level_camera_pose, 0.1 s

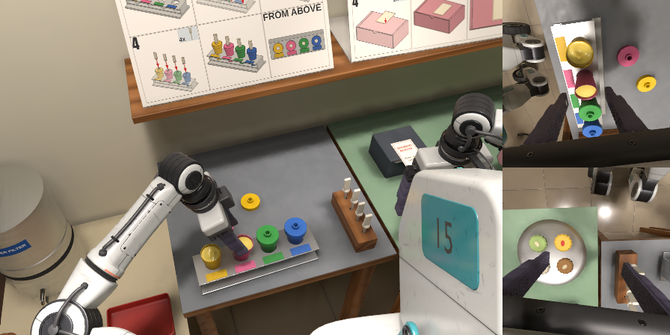R 356 762 543, 0 100 0, -100 0 -9, 128. L -70 802 502, 30 95 9, -31 1 95, 66. Base. Camera 932, -3 75 66, 100 5 0
R589691386500600500400500491128 L483700376530595509469501595066 B500500500

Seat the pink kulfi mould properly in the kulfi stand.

L485707376530595509469501595066
